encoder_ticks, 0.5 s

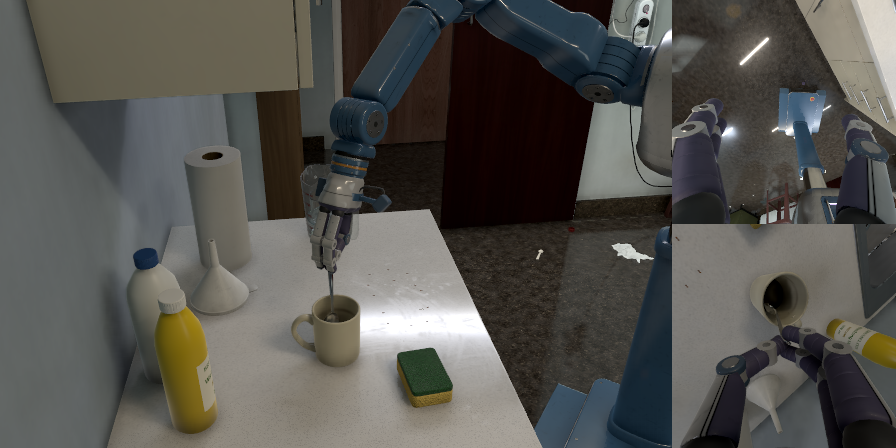R joints 141 44 84 -35 -29 -17, 635 -490 157, 43 1 -90, 90 13 42, 0, tips 0 -5 144, 12 6 146, -12 2 145. L joints 161 0 85 0 -75 90, 547 225 384, 0 0 -100, 0 -100 0, 126, tips 0 75 145, 12 -74 147, -12 -74 147. Torso joints 829. Camera 1310 17 707, -70 -51 -49, -57 82 -3
3651,2549,3004,1648,1716,1852,0,0,-5,144,12,6,146,-12,2,145,3881,2048,3016,2048,1194,3072,126,0,75,145,12,-74,147,-12,-74,147,829

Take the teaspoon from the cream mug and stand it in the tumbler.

3782,2544,3028,1533,1599,2002,0,0,4,140,12,-1,143,-12,-4,143,3881,2047,3017,2048,1194,3072,126,0,75,145,12,-74,147,-12,-74,147,829
